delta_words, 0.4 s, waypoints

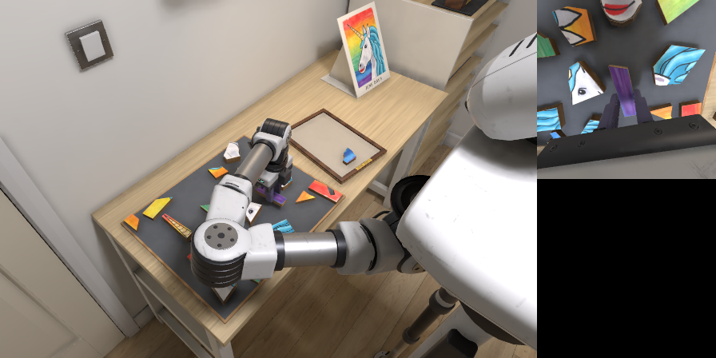R 14 793 656, -1 100 0, 59 0 81, 25. Base. Camera 842, 0 74 67, 100 0 0

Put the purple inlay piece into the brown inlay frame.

R right 30 up 17 away 16 cw 13 close 25 B500500500
